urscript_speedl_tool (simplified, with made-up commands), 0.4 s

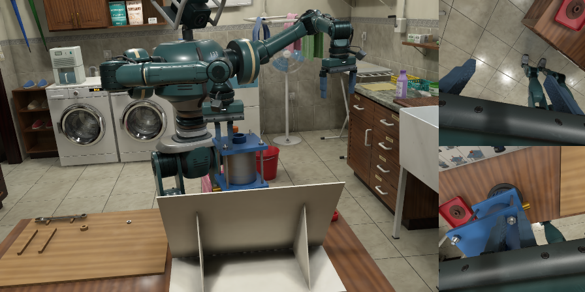R -6 357 1045, 0 100 1, -100 0 -6, 19. L 396 295 1357, 0 100 0, -91 0 -41, 110. Base. Camera 1463, -2 33 95, 100 6 0

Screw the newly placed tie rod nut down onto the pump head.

right: speedl(in_tool([0.001, -0.001, 0.001, 0.01, 0.01, -1.59]), a=5)
right: rq_move(211)
left: speedl(in_tool([0.000, 0.000, 0.000, 0.00, 0.00, 0.00]), a=5)
left: rq_move(0)
set_base([0.000, 0.000, 0.000])
